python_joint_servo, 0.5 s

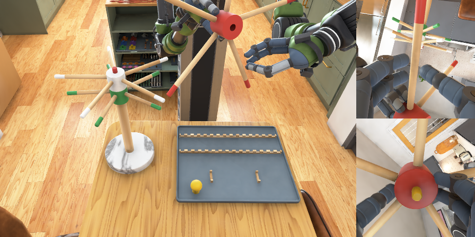R joints -11 5 134 -58 -19 -96, 622 -140 1493, 96 26 6, -9 52 -85, 42, tips 0 -30 145, 12 29 146, -12 29 146. L joints -7 46 82 55 -86 -144, 653 -57 1400, -37 -83 -41, 93 -34 -16, 13, tips 0 14 144, 12 -16 147, -12 -16 147. Torso joints 816. Base. Camera 1198 -315 1762, -71 10 -69, 14 99 0
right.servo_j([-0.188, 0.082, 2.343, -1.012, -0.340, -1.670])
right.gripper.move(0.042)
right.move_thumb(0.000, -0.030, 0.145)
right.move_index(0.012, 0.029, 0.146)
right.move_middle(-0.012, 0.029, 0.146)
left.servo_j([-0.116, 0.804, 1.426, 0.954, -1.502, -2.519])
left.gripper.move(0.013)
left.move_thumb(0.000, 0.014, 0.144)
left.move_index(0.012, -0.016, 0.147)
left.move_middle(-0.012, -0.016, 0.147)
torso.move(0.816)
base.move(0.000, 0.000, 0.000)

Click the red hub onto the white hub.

right.servo_j([-0.198, 0.383, 2.189, -1.004, -0.845, -1.880])
right.gripper.move(0.028)
right.move_thumb(0.000, 0.000, 0.133)
right.move_index(0.012, 0.001, 0.137)
right.move_middle(-0.012, 0.001, 0.136)
left.servo_j([-0.107, 0.814, 1.414, 0.961, -1.507, -2.525])
left.gripper.move(0.017)
left.move_thumb(0.000, 0.018, 0.146)
left.move_index(0.012, -0.017, 0.147)
left.move_middle(-0.012, -0.017, 0.147)
